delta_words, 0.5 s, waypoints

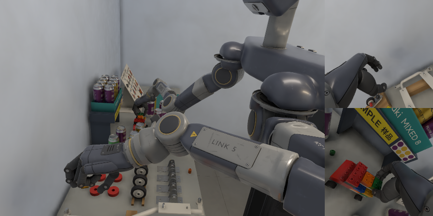R -98 644 1292, 2 99 13, -100 1 8, 25, tips 15 26 124, 23 66 126, 6 66 125, -11 43 56, -22 42 51. L -141 376 391, -37 93 0, 93 37 -1, 41, tips 15 -19 124, 24 -75 126, 7 -75 126, -10 -40 66, -21 -39 60. Base. Camera 1568, 3 42 91, 100 -6 0

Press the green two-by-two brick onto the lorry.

R down 5 near 1 tipaway 0 close 15t504536484i497479493m499481492r500500500l501499501 L right 0 tipaway 0 open 1t500501500i500500500m500500500r500500500l500500500
